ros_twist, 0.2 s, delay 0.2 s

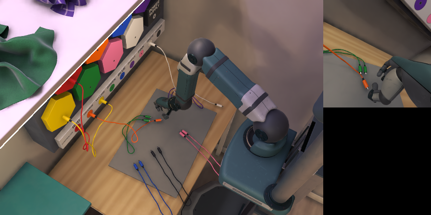R 540 -102 83, 3 11 -99, 92 -39 -1, 12, tips 17 28 106, 17 66 108, 7 43 74. Base. Camera 95 681 1493, 27 -48 -83, -86 -51 1

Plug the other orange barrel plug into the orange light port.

twist: {linear: {x: 0.000, y: -0.001, z: -0.063}, angular: {x: 0.00, y: 0.00, z: 0.00}}
gripper: {position: 0.013}
thumb: {thumb_x: 0.000, thumb_y: 0.000, thumb_z: 0.000}
index: {index_x: 0.000, index_y: 0.000, index_z: 0.000}
middle: {middle_x: 0.000, middle_y: 0.000, middle_z: 0.000}
cmd_vel: {linear: {x: 0.000, y: 0.000}, angular: {z: 0.00}}
